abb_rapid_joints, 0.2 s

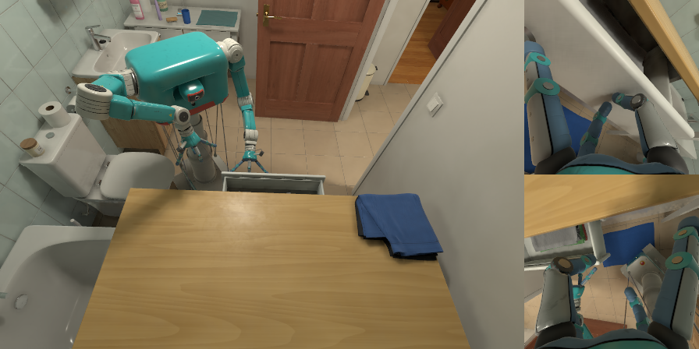R joints 114 51 -111 130 77 -54 -71, 385 -131 965, 30 7 -95, -95 6 -30, 61, tips 0 -37 123, 96 0 109, 0 37 123, -91 0 113. L joints 7 11 -26 97 -156 36 -13, 488 80 765, 70 -53 -47, 38 -29 88, 5, tips 0 10 124, 97 0 108, 0 -9 123, -96 0 109. Torso joints 447. Base. Camera 1121 -348 1881, -44 36 -82, 58 81 4
T_ROB_R: MoveAbsJ [114.2,50.5,-110.6,130.5,76.9,-54.0,-71.4], vmax, fine, tool0;
T_ROB_R: g_MoveTo 61.0;
T_ROB_R: Set_thumb [0.0,-37.0,123.1];
T_ROB_R: Set_index [96.1,0.0,108.6];
T_ROB_R: Set_middle [0.0,37.3,122.8];
T_ROB_R: Set_ring [-90.9,0.0,113.1];
T_ROB_L: MoveAbsJ [6.6,11.0,-26.1,97.4,-156.1,36.1,-13.5], vmax, fine, tool0;
T_ROB_L: g_MoveTo 5.0;
T_ROB_L: Set_thumb [0.0,9.9,123.7];
T_ROB_L: Set_index [96.7,0.0,108.1];
T_ROB_L: Set_middle [0.0,-8.5,122.8];
T_ROB_L: Set_ring [-96.2,0.0,108.5];
Set_torso [447.5];
Set_base [0.0,0.0,0.0];

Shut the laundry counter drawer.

T_ROB_R: MoveAbsJ [114.2,50.6,-110.6,130.4,76.9,-54.0,-71.5], vmax, fine, tool0;
T_ROB_R: g_MoveTo 60.5;
T_ROB_R: Set_thumb [0.0,-37.7,122.9];
T_ROB_R: Set_index [95.3,0.0,109.4];
T_ROB_R: Set_middle [0.0,37.6,123.1];
T_ROB_R: Set_ring [-94.6,0.0,109.5];
T_ROB_L: MoveAbsJ [9.2,9.3,-25.9,94.3,-156.6,35.8,-13.4], vmax, fine, tool0;
T_ROB_L: g_MoveTo 12.4;
T_ROB_L: Set_thumb [0.0,16.8,127.2];
T_ROB_L: Set_index [96.8,0.0,108.3];
T_ROB_L: Set_middle [0.0,-8.8,122.9];
T_ROB_L: Set_ring [-96.6,0.0,108.2];
Set_base [-0.1,0.0,0.0];
